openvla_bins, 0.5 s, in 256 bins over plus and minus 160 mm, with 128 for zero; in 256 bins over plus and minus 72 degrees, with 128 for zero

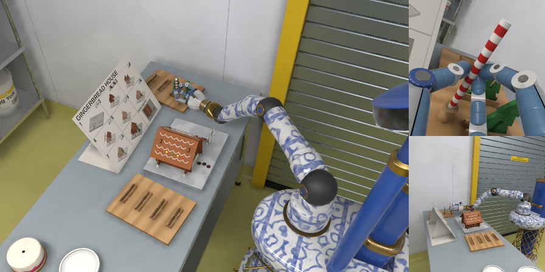R -120 -213 1800, -77 -49 41, 64 -56 52, 6, tips 0 -16 147, 8 5 145, -5 5 146. Base. Camera 1313, 3 -67 -74

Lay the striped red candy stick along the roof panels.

129 106 104 128 128 128 0 128 128 128 128 128 128 127 128 129 128 128 128
